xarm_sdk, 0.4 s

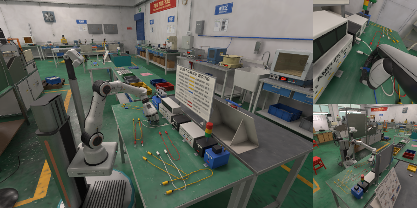R 524 299 823, 28 8 -96, 28 -96 0, 0, tips 24 51 154, 26 81 157, 9 65 89, -15 61 79, -31 59 72. Base. Camera 469 -904 1554, 4 91 -42, 100 -4 0
arm.set_servo_cartesian([523.6, 298.7, 822.6, 179.8, -17.2, 16.4])
arm.set_gripper_position(2)
arm.move_thumb(24.5, 51.0, 154.1)
arm.move_index(25.7, 80.6, 156.7)
arm.move_middle(9.0, 64.5, 89.1)
arm.move_ring(-14.7, 60.8, 79.0)
arm.move_little(-31.5, 59.3, 71.8)
base.move(0.0, 0.0, 0.0)

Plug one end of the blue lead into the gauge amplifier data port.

arm.set_servo_cartesian([523.6, 298.7, 822.8, 179.7, -17.2, 16.4])
arm.move_thumb(25.4, 59.1, 151.1)
arm.move_index(27.7, 71.6, 152.8)
arm.move_middle(9.0, 64.5, 89.3)
arm.move_ring(-14.2, 60.5, 79.3)
arm.move_little(-30.3, 59.2, 72.3)
